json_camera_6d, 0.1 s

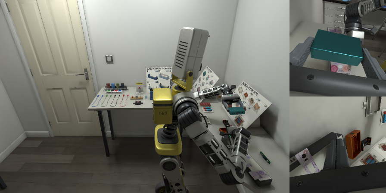R 550 274 1146, 0 31 95, -13 -94 31, 0. L 615 83 1150, 0 69 -72, -99 10 10, 89. Base. Camera 868, -4 -89 -45
{"right": {"position": [0.550, 0.274, 1.146], "rotation": [-0.991, 0.125, -0.046, -0.133, -0.942, 0.307], "gripper": 0.000}, "left": {"position": [0.615, 0.083, 1.150], "rotation": [-0.143, -0.716, -0.683, -0.990, 0.100, 0.102], "gripper": 0.089}, "base": [0.000, 0.000, 0.000]}

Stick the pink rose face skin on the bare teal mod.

{"right": {"position": [0.552, 0.254, 1.133], "rotation": [-0.993, 0.113, -0.029, -0.117, -0.963, 0.241], "gripper": 0.000}, "left": {"position": [0.615, 0.083, 1.150], "rotation": [-0.143, -0.717, -0.682, -0.990, 0.101, 0.102], "gripper": 0.079}, "base": [0.000, 0.000, 0.000]}
